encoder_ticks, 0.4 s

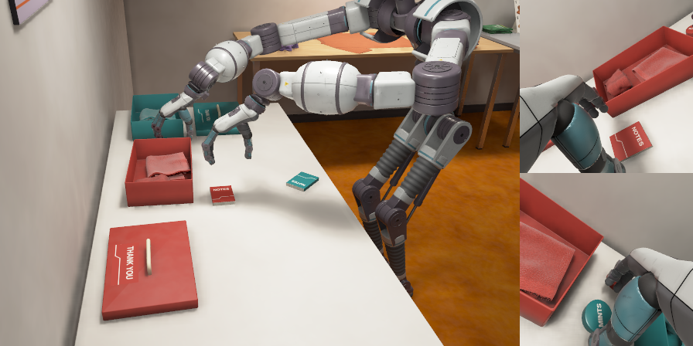R joints 97 28 -83 72 42 -65 64, 941 -131 59, 0 -1 -100, 98 -18 0, 86, tips 21 6 154, 29 114 155, 6 110 155. L joints 106 52 -89 95 58 -56 45, 841 258 147, 0 0 -100, -99 12 0, 93, tips 21 -1 153, 30 -114 155, 6 -115 155. Torso joints 463. Base. Camera 1205 1530 789, -30 -83 -47, -94 33 2
3150,2370,1107,2873,2527,1312,2771,86,21,6,154,29,114,155,6,110,155,3249,2641,1039,3129,2712,1410,2562,93,21,-1,153,30,-114,155,6,-115,155,463,0,0,2048

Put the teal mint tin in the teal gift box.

3138,2367,1107,2864,2517,1323,2773,84,21,6,153,29,113,155,6,109,155,3249,2640,1039,3128,2712,1410,2562,93,22,-1,153,30,-114,155,6,-115,155,463,0,0,2048
